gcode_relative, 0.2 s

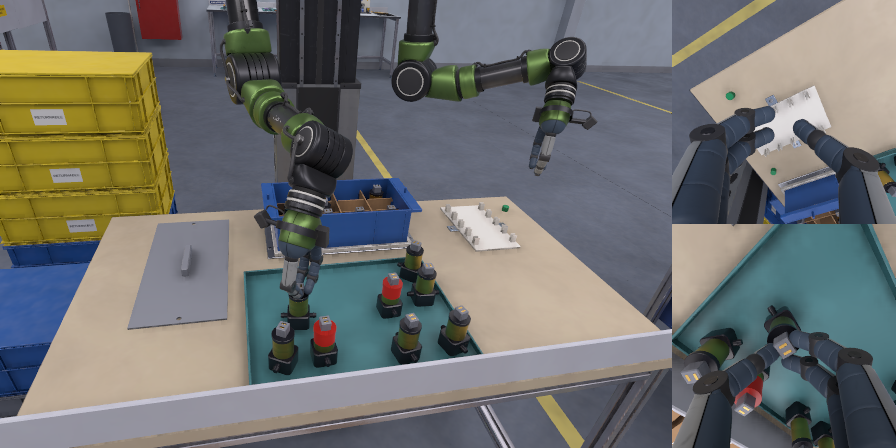R 585 -128 91, -4 2 -100, -83 56 4, 5, tips 0 -13 145, 12 14 147, -12 4 145. L 341 460 190, 0 0 -100, 85 -53 0, 17, tips 0 18 146, 12 -17 147, -12 -16 146. Base. Camera 1145 -202 561, -83 19 -52, 19 98 5

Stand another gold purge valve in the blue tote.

T1 G91 G1 X-11.4 Y6.0 Z24.3 A-0.1 B0.1 C0.5 S0.0
T1 M100 (thumb) 0.0 -0.5 0.2
T1 M100 (index) 0.0 0.7 -0.4
T1 M100 (middle) 0.0 1.3 1.1
T2 G91 G1 X0.0 Y0.0 Z0.0 A0.0 B0.0 C0.0 S16.7
